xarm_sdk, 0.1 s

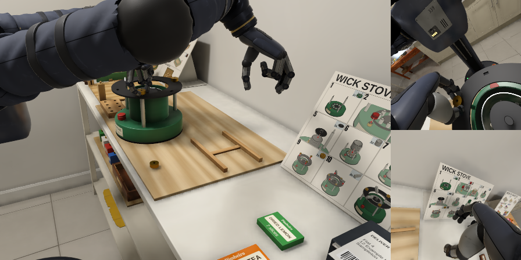R 610 -331 261, 0 1 -100, 77 -64 0, 56, tips 15 11 124, 24 82 125, 6 82 126, -10 40 66, -21 39 60. L 440 -3 184, 0 0 -100, 98 19 0, 17, tips 15 -30 124, 24 -61 126, 6 -63 125, -10 -42 56, -22 -42 51. Base. Camera 103 -832 479, 49 76 -43, 85 -53 2
right.set_servo_cartesian([609.9, -330.5, 261.2, -179.8, -0.5, 50.5])
right.set_gripper_position(494)
right.move_thumb(15.0, 11.2, 124.3)
right.move_index(23.7, 81.9, 125.3)
right.move_middle(6.1, 82.2, 125.5)
right.move_ring(-9.7, 40.4, 66.2)
right.move_little(-21.1, 38.7, 59.7)
left.set_servo_cartesian([440.1, -2.9, 183.6, -179.9, -0.1, 100.7])
left.set_gripper_position(153)
left.move_thumb(15.4, -29.7, 124.1)
left.move_index(24.3, -61.2, 125.7)
left.move_middle(6.1, -62.8, 124.9)
left.move_ring(-10.1, -42.2, 56.2)
left.move_little(-21.8, -41.7, 50.7)
base.move(0.0, 0.0, 0.0)

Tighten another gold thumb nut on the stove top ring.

right.set_servo_cartesian([609.7, -330.3, 261.4, -179.8, -0.6, 50.6])
right.move_thumb(15.0, 11.0, 124.3)
right.move_index(23.6, 82.1, 125.3)
right.move_middle(6.0, 82.3, 125.5)
right.move_little(-20.8, 38.6, 59.8)
left.set_servo_cartesian([440.2, -2.5, 184.5, -179.4, -0.7, 96.7])
left.set_gripper_position(19)
left.move_thumb(15.7, -42.3, 120.0)
left.move_index(22.6, -53.3, 122.6)
left.move_middle(5.8, -56.0, 122.1)
left.move_ring(-10.6, -41.7, 56.7)
left.move_little(-21.1, -40.9, 51.4)
